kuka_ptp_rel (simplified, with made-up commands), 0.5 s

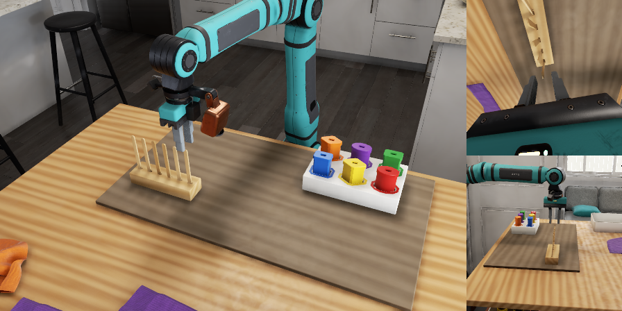R joints -2 2 89 0 89 -101, 674 21 1047, 0 0 -100, -98 -22 0, 30. Camera 1287 687 1652, -62 -52 -59, -62 78 -4

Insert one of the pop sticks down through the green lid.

PTP_REL {A1 -0.07, A2 -0.06, A3 3.56, A4 0.00, A5 -3.48, A6 0.08}
